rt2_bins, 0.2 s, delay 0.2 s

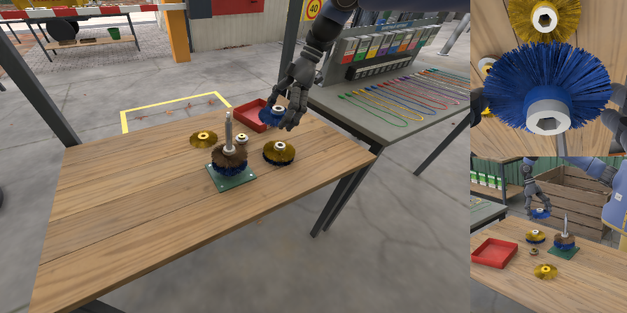R 701 -172 207, -12 39 -91, -98 -20 5, 120, tips 0 -73 177, 15 70 178, -15 69 179. Camera 138 -9 536, 73 -2 -68, -4 -100 0

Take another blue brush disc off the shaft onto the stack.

0 132 120 92 128 128 128 80 128 128 128 128 128 128 128 128 128
